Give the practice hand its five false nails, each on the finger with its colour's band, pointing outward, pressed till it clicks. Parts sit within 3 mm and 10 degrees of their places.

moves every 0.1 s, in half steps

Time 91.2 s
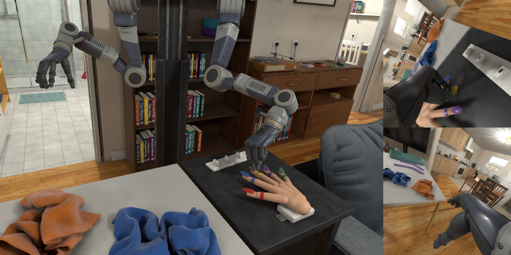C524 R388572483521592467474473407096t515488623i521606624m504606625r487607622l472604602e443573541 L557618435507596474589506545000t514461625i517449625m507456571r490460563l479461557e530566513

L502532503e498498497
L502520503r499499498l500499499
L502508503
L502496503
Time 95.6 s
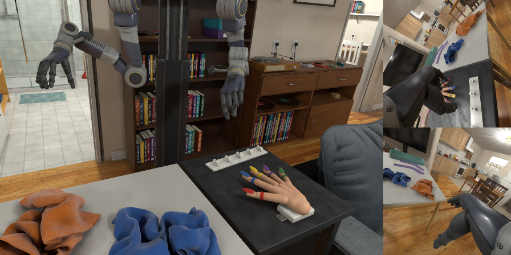C524 R388572482521592467474473407096t515488623i521606624m504606625r487607622l472604602e443573541 L538586468518594471546518587039t515491624i515416625m506457574r490460566l479461559e561565576

hold
hold
hold
hold
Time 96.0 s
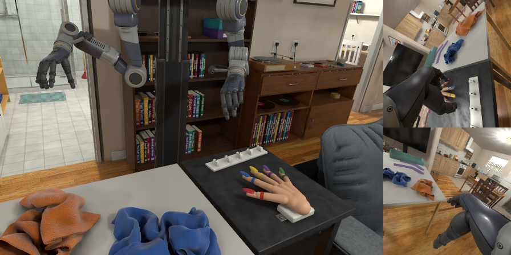C524 R388572482521592467474473407096t515488623i521606624m504606625r487607622l472604602e443573541 L538586468517594471546518587039t515491624i515416625m506457574r490460566l479461559e561565576

hold
hold
hold
hold
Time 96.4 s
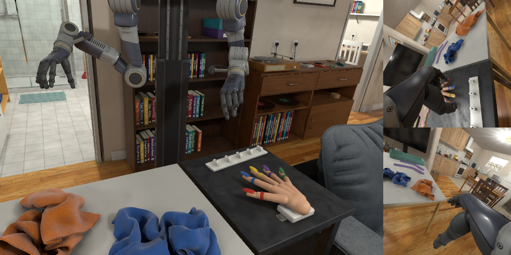C524 R388572482521592467474473407096t515488623i521606624m504606625r487607622l472604602e443573541 L538586468517594471546518587039t515491624i515416625m506457574r490460566l479461559e561565576

done
